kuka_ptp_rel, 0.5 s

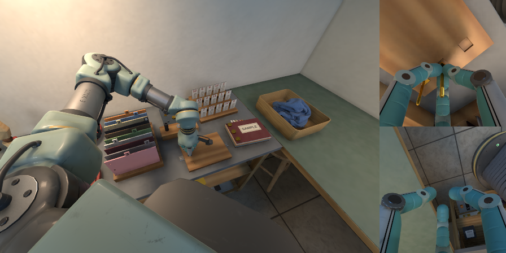R joints 91 25 78 117 40 125 -97, 164 -588 241, 0 0 -100, 0 100 0, 22, tips 0 -19 147, 16 9 146, -16 9 146. L joints 91 44 -119 118 -124 75 -91, 412 206 47, 0 -3 -100, -84 -54 1, 0, tips 0 8 146, 8 -4 146, -7 -4 147. Torso joints 351. Base. Head 28 48. Camera 95 35 623, 59 31 -75, 46 -89 0

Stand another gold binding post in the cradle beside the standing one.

R: PTP_REL {A1 -0.06, A2 0.01, A3 0.04, A4 -0.11, A5 0.02, A6 0.04, A7 0.08}
R: GRIP(22.1)
L: PTP_REL {A1 -5.84, A2 8.87, A3 4.32, A4 -1.55, A5 8.09, A6 -13.63, A7 -10.13}
L: GRIP(0.0)
